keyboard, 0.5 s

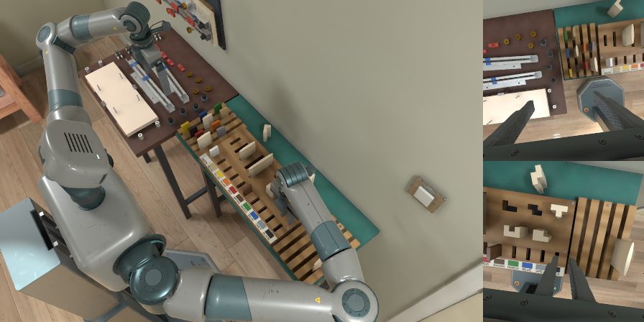R 79 1108 482, -1 100 0, 59 0 -81, 24. L -356 928 936, 0 100 0, 60 0 -80, 128. Base. Camera 1200, -5 84 53, 100 6 0

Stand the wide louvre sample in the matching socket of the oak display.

R> d63 f1 s67
